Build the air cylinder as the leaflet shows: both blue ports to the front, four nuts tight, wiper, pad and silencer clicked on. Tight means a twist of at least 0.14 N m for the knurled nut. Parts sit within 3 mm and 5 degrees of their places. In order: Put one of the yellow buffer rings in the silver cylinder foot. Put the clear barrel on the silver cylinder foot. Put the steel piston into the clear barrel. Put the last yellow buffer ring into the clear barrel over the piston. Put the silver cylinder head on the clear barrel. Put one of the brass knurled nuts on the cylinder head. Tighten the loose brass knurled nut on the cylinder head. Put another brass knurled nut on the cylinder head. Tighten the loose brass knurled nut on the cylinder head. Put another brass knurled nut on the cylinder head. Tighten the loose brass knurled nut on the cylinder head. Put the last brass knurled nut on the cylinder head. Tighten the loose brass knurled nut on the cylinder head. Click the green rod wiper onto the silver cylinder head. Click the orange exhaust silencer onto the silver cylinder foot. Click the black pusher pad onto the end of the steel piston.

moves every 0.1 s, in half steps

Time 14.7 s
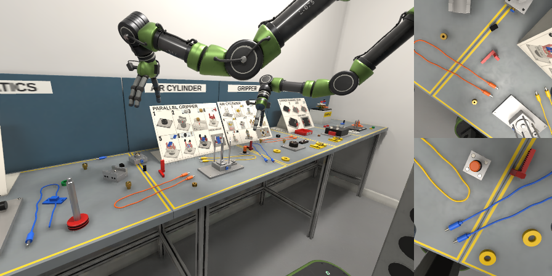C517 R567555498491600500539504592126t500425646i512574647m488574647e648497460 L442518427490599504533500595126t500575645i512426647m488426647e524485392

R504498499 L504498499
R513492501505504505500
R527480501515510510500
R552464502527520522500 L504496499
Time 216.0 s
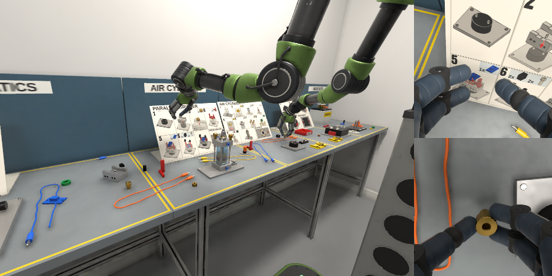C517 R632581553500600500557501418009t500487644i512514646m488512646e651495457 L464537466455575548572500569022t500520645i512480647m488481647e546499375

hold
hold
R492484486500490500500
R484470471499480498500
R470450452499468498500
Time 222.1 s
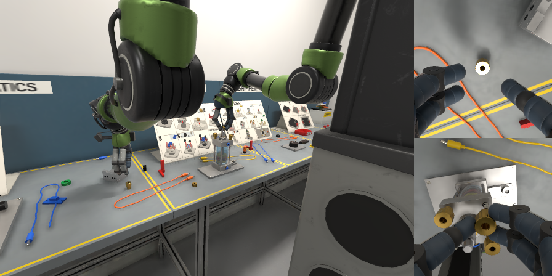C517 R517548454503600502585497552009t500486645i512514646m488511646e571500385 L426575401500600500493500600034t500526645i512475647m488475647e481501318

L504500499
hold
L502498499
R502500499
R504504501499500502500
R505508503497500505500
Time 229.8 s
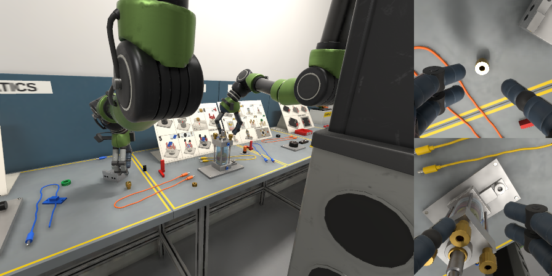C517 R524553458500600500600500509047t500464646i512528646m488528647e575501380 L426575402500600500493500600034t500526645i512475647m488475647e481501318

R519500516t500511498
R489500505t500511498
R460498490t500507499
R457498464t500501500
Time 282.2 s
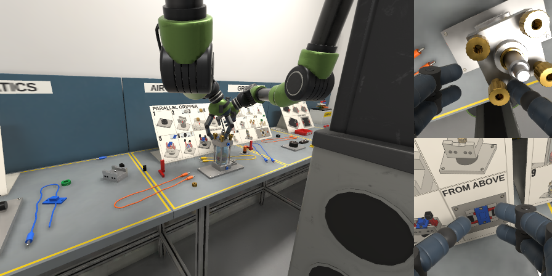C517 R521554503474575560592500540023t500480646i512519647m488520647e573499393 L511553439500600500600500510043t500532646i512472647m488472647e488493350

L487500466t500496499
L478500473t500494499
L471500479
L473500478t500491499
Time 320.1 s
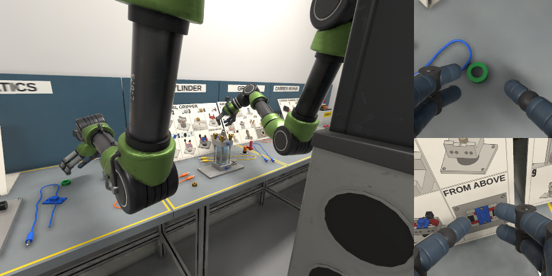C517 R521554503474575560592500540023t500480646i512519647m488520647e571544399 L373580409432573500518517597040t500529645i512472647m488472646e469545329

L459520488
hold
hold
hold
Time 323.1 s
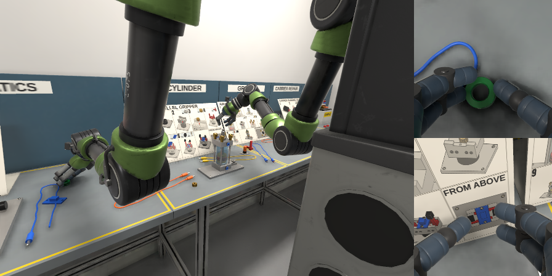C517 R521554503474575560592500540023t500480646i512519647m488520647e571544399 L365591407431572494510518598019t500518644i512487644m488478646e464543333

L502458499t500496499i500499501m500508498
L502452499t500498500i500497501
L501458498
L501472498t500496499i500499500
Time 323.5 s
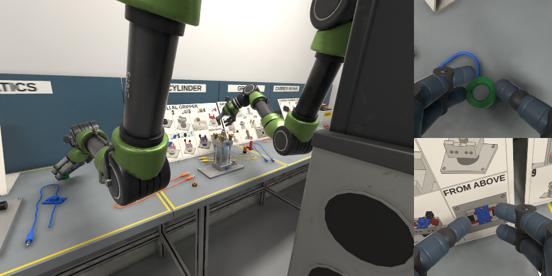C517 R521554503474575560592500540023t500480646i512519647m488520647e571544399 L365585407431572494511518598021t500520645i512485645m488478646e464543333

hold
hold
hold
hold
R506486486 L522488504500506500500
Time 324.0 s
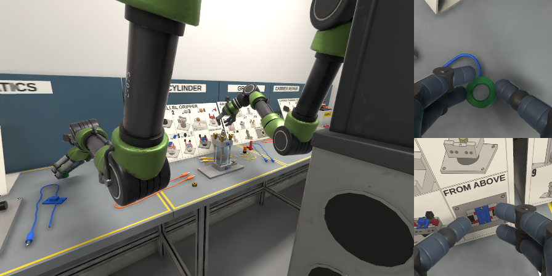C517 R521554503474575560592500540023t500480646i512519647m488520647e571544399 L365584407431572494511518598021t500519645i512485645m488478646e464543333

R513472472 L544476511500512500500
R521452455498500499500 L574462519500518500500
R526438443 L596450523501524498500
R528430436496500499500 L612444529501528498500
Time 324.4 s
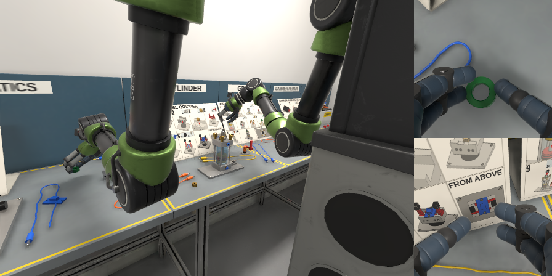C517 R524546497474576560592500540023t500480646i512519647m488520647e572545396 L377578410431572501521518596021t500519645i512485645m488478646e469545330

R528432436496500499500 L621440531501532498500t500495498i500501500m500508498
R524442446496500499500 L626440534499532498500t500493498i500502500m500510498
R519454457 L627440533499534498500t500491497i500503499m500511497
R513470472498500499500 L628442535499534496500t500490497i500504499m500513497
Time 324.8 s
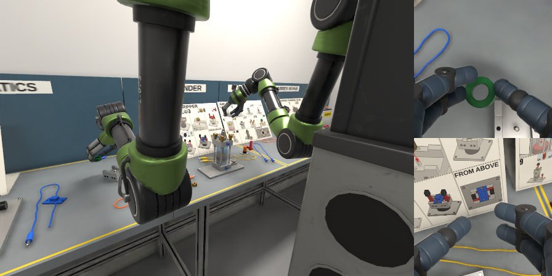C517 R528538488474577558592500540023t500480646i512519647m488520647e573546395 L397568416433573514538517591018t500518644i512487644m488478647e476547325

L628444535499534496500t500490497i500504499m500514496
L630448535499534496500t500489496i500504499m500516495
L632450536499536498500m500517494
L634452536499538498500t500489496i500503499m500519494
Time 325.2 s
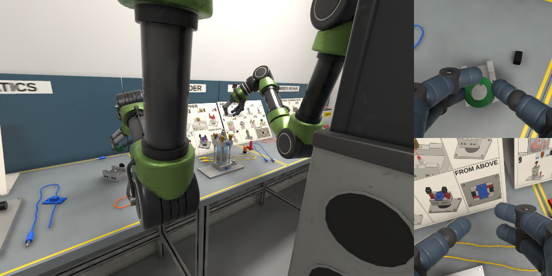C517 R528536487475578558592500540023t500480646i512519647m488520647e573546395 L417560422438574526554517582015t500516644i512491643m488477647e480547322

L634454536500538500500
L632456536500538500500
L632460536499538498500
L628464535499538498500t500491497m500518494
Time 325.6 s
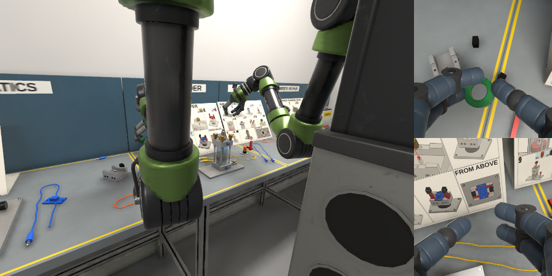C517 R528536487475578558592500540023t500480646i512519647m488520647e573546395 L439554428444574538570518569014t500516644i512492643m488477647e482548321

L621466531499536498500
L603470526500530500500
L580476519500524500500i500499500
L551484513t500493498i500498501m500517495
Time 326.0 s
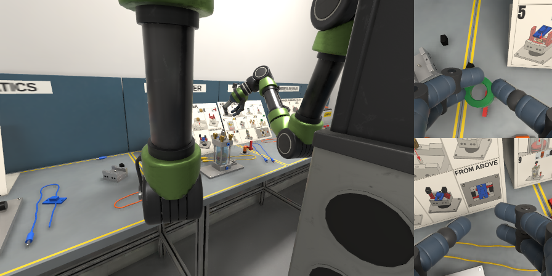C517 R528536487475578558592500540023t500480646i512519647m488520647e573546395 L455549432451574546580518557015t500516644i512492643m488477647e483548323

Lt500497500i500495502m500513496
Lt500499501i500494503m500512497
L502500499499502498500t500498500i500495502m500511497
Lm500509497
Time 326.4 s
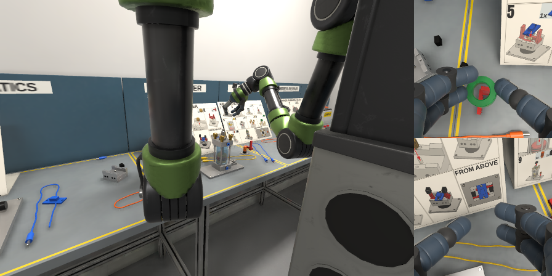C517 R528536487475578558592500540023t500480646i512519647m488520647e573546395 L457549433452574547582518555020t500520646i512487645m488479647e483547324

hold
Li500499500m500507498
Li500499500 B500499501
B499492508
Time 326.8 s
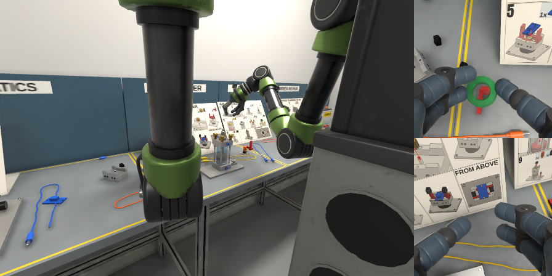C517 R528536487475578558592500540023t500480646i512519647m488520647e573546395 L457549433453575547582517555020t500520646i512485645m488479647e483547324

B497480522
L504498499 B496466538
L511496501501500502500 B495455551
B494447559
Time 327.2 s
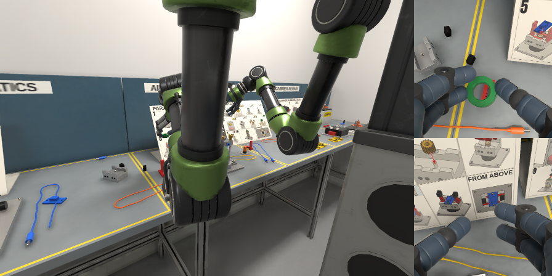C517 R522536491468578554586500551023t500480646i512519647m488520647e578546403 L458549429447574541574517565021t500520646i512485645m488479647e496547324

B494443564
B494443564
B495448559
B496457549
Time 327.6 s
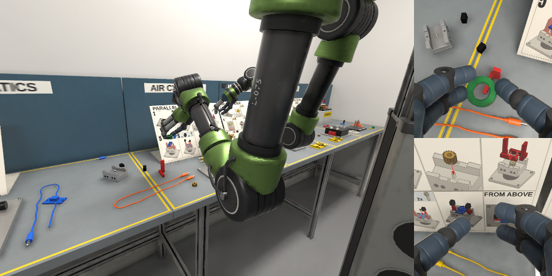C517 R514537497458578547575500566023t500480646i512519647m488520647e583546420 L462549424440574530561518577021t500520646i512485645m488479647e518547327

B497469536
B497482521
B497492511
B494489515
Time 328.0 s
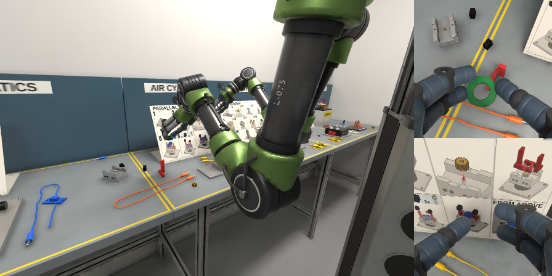C517 R509536498456578545571500570023t500480646i512519647m488520647e585546427 L462549421439574527556517581021t500520646i512485645m488479647e526547329

B487477530
B480464547
B476454558
B473448565
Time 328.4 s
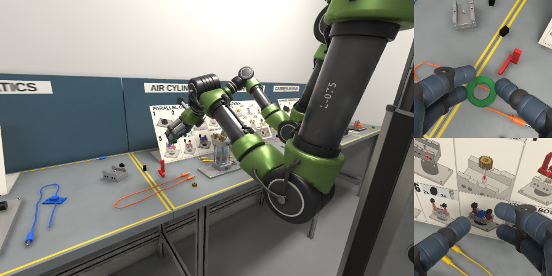C517 R506536494450577538560500580023t500480646i512519647m488520647e589546434 L470548412435574518544517588021t500520646i512485645m488479647e544547329

B473447567
B475451563
B478458554
B483469541
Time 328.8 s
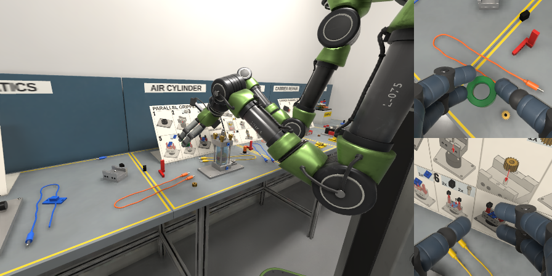C517 R502537490444578528545500589023t500480646i512519647m488520647e594546446 L481549403433574506528518594021t500520646i512485645m488479647e569547335

B490481525
hold
hold
hold
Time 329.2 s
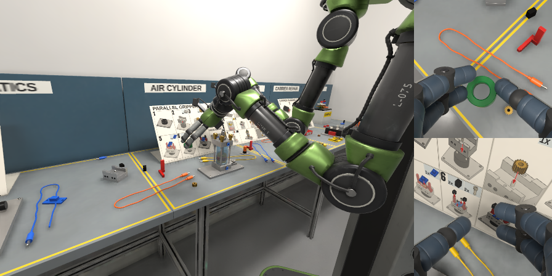C517 R500536488443578527543500591023t500480646i512519647m488520647e595546449 L482549401433574504525517595021t500520646i512485645m488479647e575547336

hold
hold
hold
hold
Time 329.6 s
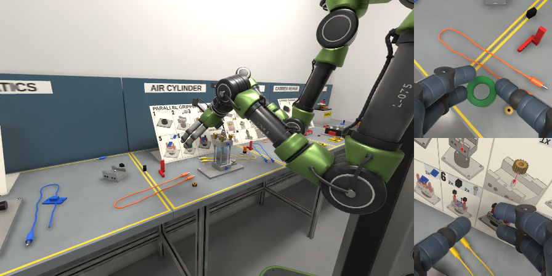C517 R501536489443578527543500590023t500480646i512519647m488520647e595546449 L483549401433574504525518595021t500520646i512485645m488479647e575547336

hold
L499500496
hold
hold
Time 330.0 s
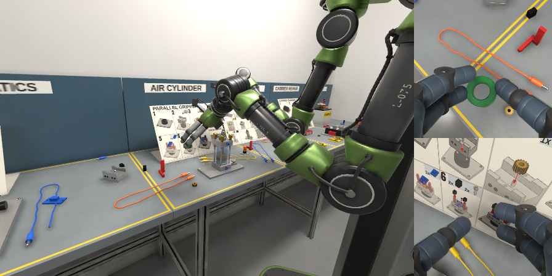C517 R500536489443578527543500590023t500480646i512519647m488520647e595546449 L482549401433574504525517595021t500520646i512485645m488479647e575547336

hold
L514488513500508500500
L527478530500518500500
L544466554500530500500
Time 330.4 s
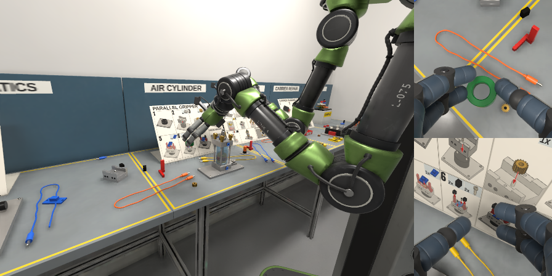C517 R500536489443578527543500590023t500480646i512519647m488520647e595546449 L485547404433574508530518594021t500520646i512485645m488479647e574547337

L557458571501542498500
L567454585501550498500
L574456594501556498500t500494498
L579466599501558498500i500501500m500508498
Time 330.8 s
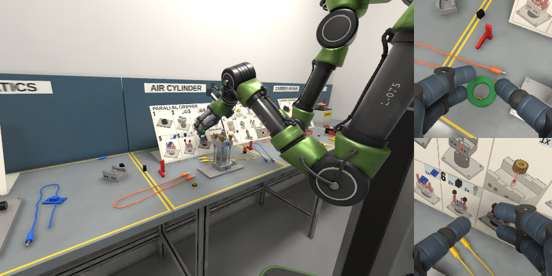C517 R500536489443578527543500590023t500480646i512519647m488520647e595546449 L495540418438575525554517582020t500519646i512485645m488479647e571547341

L580474602501558496500t500492497i500502499m500509497
L583484604501558496500t500491497i500503499m500511497
L581492604501558496500t500491497i500503499
L577502599501556498500t500490496i500504499m500514496
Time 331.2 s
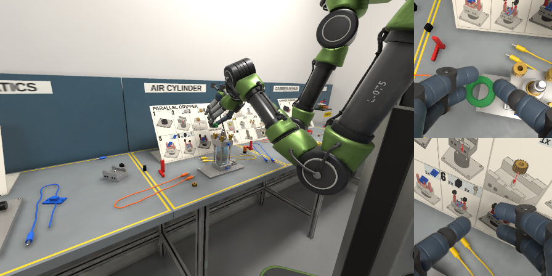C517 R500536489443578527543500590023t500480646i512519647m488520647e595546449 L508538435451576543577516561018t500518645i512488644m488478647e568545347

L573508592501552498500
L561512577501542498500t500491497m500515495
L549512559501532498500t500492498
L530508535t500496499i500498501m500512496
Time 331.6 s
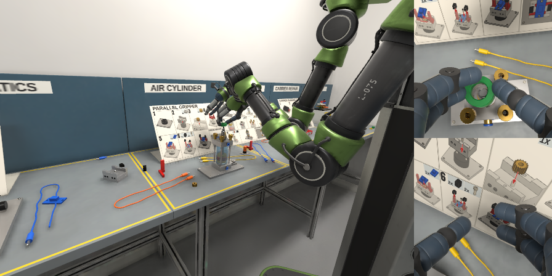C517 R500536489443578527543500590023t500480646i512519647m488520647e595546449 L518540447462576553589515543016t500517645i512490644m488478647e566543353

Lt500499500i500495502m500510497
L507500504
Lm500509498
Lt500496499m500508498
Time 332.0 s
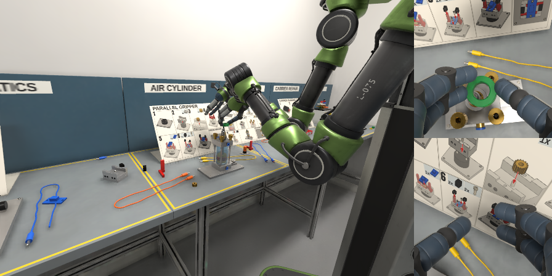C517 R500536489443578527543500590023t500480646i512519647m488520647e595546449 L519540449464576554590514540020t500520645i512486646m488479647e566543354

L501500498500502500500
hold
hold
L492498488499498498500
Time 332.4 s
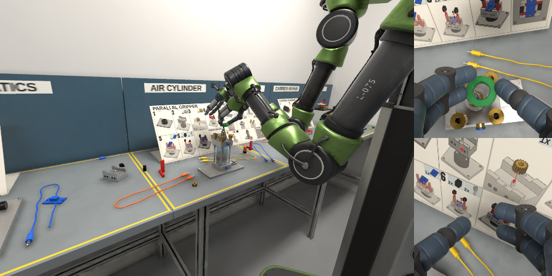C517 R500536489443578527543500590023t500480646i512519647m488520647e595546449 L519540449464576554591514540020t500520645i512486646m488479647e566543354

L485498481499496496500
L485498481
hold
L498498492499498498500
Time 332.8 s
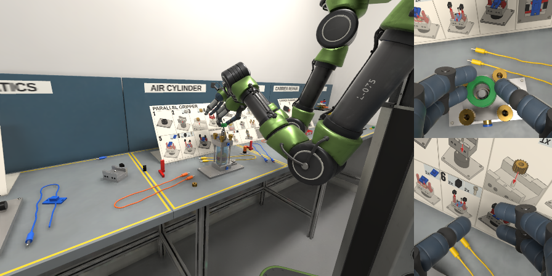C517 R500536489443578527543500590023t500480646i512519647m488520647e595546449 L517540447465577553590513541020t500520645i512486646m488479647e565543353

hold
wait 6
L501498496
hold
hold
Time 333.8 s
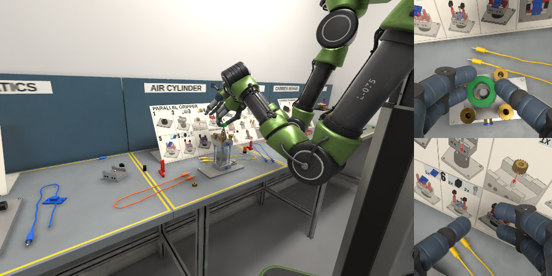C517 R500536489443578527543500590023t500480646i512519647m488520647e595546449 L517540446465577553590513542020t500520645i512486646m488479647e565543353

L501514498499500502500
L504530499
L504540499
L504540499
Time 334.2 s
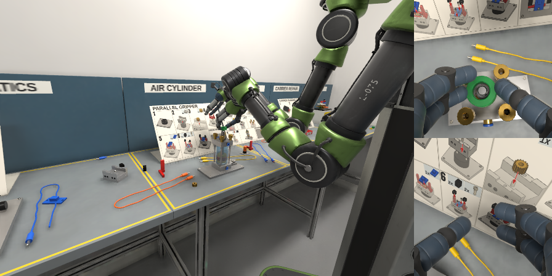C517 R500536489443578527543500590023t500480646i512519647m488520647e595546449 L517545446464577552590514542020t500520645i512486646m488479647e566544352

L501534498
L501530498
L501528498
L501528498
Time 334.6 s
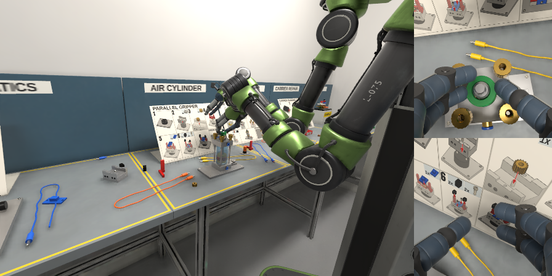C517 R500536489443578527543500590023t500480646i512519647m488520647e595546449 L517550446464577552590514542020t500520645i512486646m488479647e568544350

L501526498
L501524498
hold
L503510497
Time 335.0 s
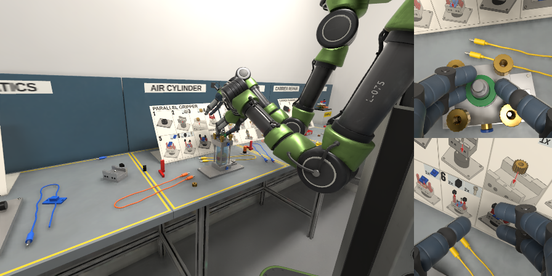C517 R501536489443578527543500590023t500480646i512519647m488520647e595546449 L517553446464577552590514542020t500519645i512486646m488479647e569545348

Lt500495498i500501499m500509497
Lt500494498
Lt500493498i500502499m500511497
Lt500491497i500503499m500513496
Lt500488496i500505498m500515495
Li500505498
L501498496m500516495
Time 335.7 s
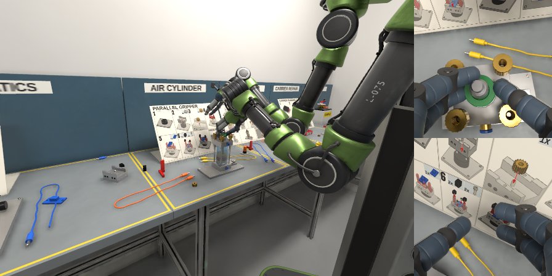C517 R501536489443578527543500590023t500480646i512519647m488520647e595546449 L517553447464577552590514542017t500518645i512489644m488479647e569545348

L501492496i500503499
L501490496
Li500501500m500515495
hold
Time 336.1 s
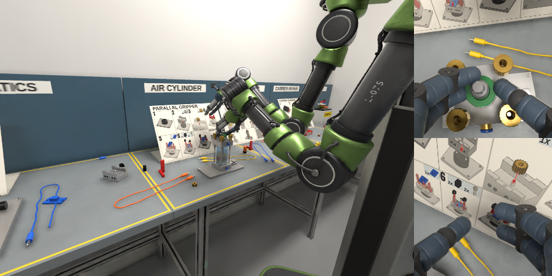C517 R500537489443578527543500590023t500480646i512519647m488520647e595546449 L517553447464578552590514542017t500518645i512489644m488479647e569545349

hold
Lt500490497
Lm500514496
Li500501500
Li500499500m500513496
Lt500493498m500509497
Lt500498499i500500499m500503499
L503498497t500501500i500499500m500499500
L503500497t500502500i500498500m500498500
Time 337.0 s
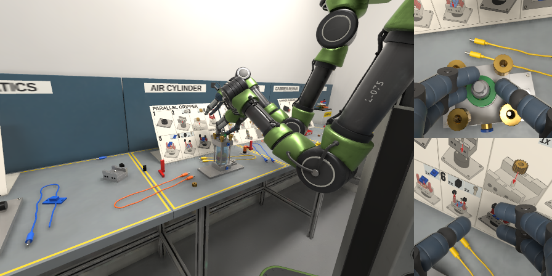C517 R500536489443578527543500590023t500480646i512519647m488520647e595546449 L517552446464577552590514542020t500521646i512488644m488478647e569545349

L503498497t500503500i500497501m500497500
L501486498t500504500i500494501m500496500
L501470498t500504500i500491501m500496500
L501452498t500503500i500491501m500499499
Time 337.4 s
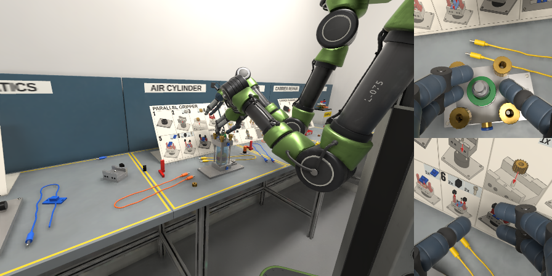C517 R500536489443578527543500590023t500480646i512519647m488520647e595546449 L517550446464577552590514542030t500525646i512481646m488474647e568545349

L501442498i500493501
L501444498
L501452498
L501468498
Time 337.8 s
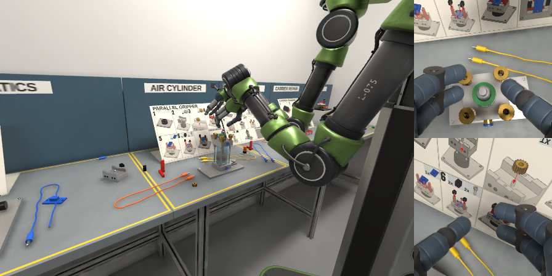C517 R500536489443578527543500590023t500480646i512519647m488520647e595546449 L517541446464577552590514542033t500526646i512476646m488475646e566543352

Li500499500
hold
hold
hold
R522502511500506500500 L483486507501498502500t500499500
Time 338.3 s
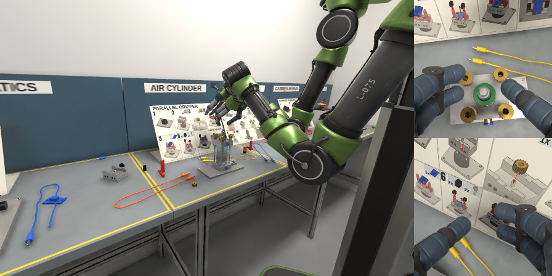C517 R500536489443578527543500590023t500480646i512519647m488520647e595546449 L517540446464577552590514542034t500526646i512475646m488475646e565543353

R544508523500512500500 L475474513502496506500t500496499i500503500m500502500
R574514542500522500500 L510468514502494508500t500499500i500501500m500501500
R596520556499528498500 L564474507503492510500
R612522567499532498500 L615484497503492510500
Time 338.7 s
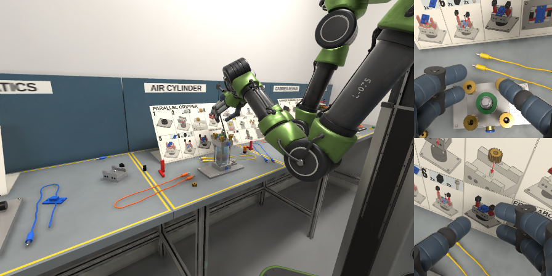C517 R509539495446578532551500586023t500480646i512519647m488520647e601547446 L517536448460576552588516544031t500524645i512477646m488476646e565542355

R621524570499534498500 L639498493505492509500t500501500
R624526572499536498500 L643514506505494509500
R622526572499538498500 L636528527505494509500
R622528574499538498500 L615544557505500511500
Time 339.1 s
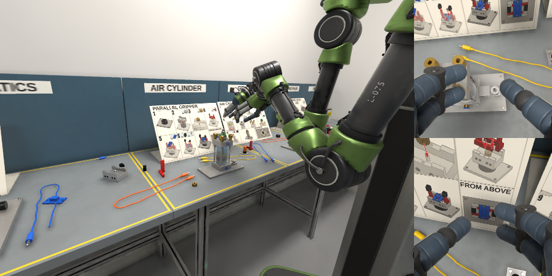C517 R529543506453578541566501575023t500480646i512519647m488520647e610548440 L539538449454573551585520548032t500525645i512476646m488476646e576546349

R622526574499538498500 L592554585507506511500
R623526576499538498500 L562564605507512511500
R623526576499538498500 L539566620509514510500
R625528576499538498500 L523568627507514509500
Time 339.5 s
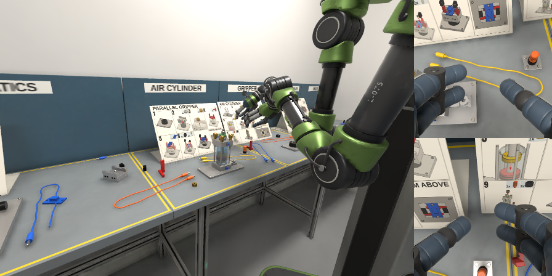C517 R549547519463579549580501560023t500480646i512519647m488520647e613548435 L551547465452568555586524546032t500525645i512476646m488476646e579545351

R624526574499538498500 L512570627507512509500
R620526573499536496500 L509576624507512509500
R612524569499534496500 L512584617508512508500
R596520556499528498500 L518594601509512510500
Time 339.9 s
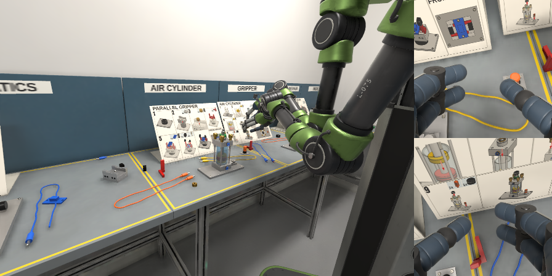C517 R568552531473580554590501543023t500480646i512519647m488520647e613548434 L553559485452564560587526541032t500525645i512476646m488476646e578542362

R576516543499524498500 L524600579509514510500
R549508526 L525592545509512510500
L524576518507512509500
L515548502
